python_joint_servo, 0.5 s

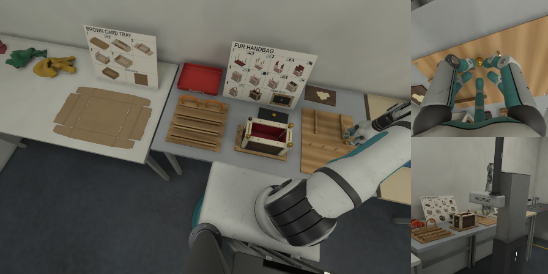R joints 43 68 70 1 43 -154, 531 -441 58, 0 1 -100, -34 94 1, 34, tips 0 -25 147, 24 -8 146, 15 20 147, -14 20 147, -24 -7 147. Torso joints 874. Base. Camera 0 197 938, 38 9 -92, 24 -97 0
arm.servo_j([0.757, 1.180, 1.216, 0.013, 0.748, -2.685])
arm.gripper.move(0.034)
arm.move_thumb(0.000, -0.025, 0.147)
arm.move_index(0.024, -0.008, 0.146)
arm.move_middle(0.015, 0.020, 0.147)
arm.move_ring(-0.014, 0.020, 0.147)
arm.move_little(-0.024, -0.007, 0.147)
torso.move(0.874)
base.move(0.000, 0.000, 0.000)

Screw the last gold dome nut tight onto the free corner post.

arm.servo_j([0.754, 1.196, 1.204, 0.007, 0.742, -2.691])
